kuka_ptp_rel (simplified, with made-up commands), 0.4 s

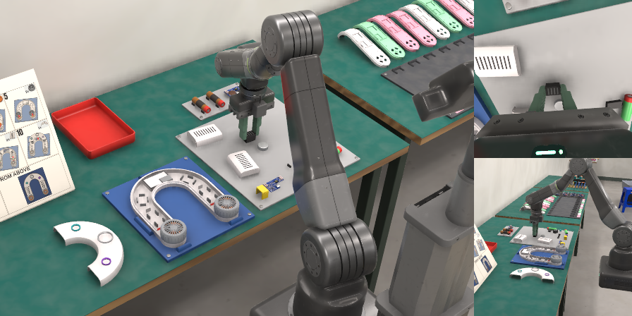R joints 15 48 73 0 59 -11, 591 -214 25, 0 0 -100, -8 -100 0, 29. Torso joints 355. Base. Camera -643 893 1259, 59 -51 -62, -62 -78 6

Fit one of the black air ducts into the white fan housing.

PTP_REL {A1 -1.20, A2 -3.15, A3 0.11, A4 0.02, A5 3.13, A6 3.93}
GRIP(23.0)
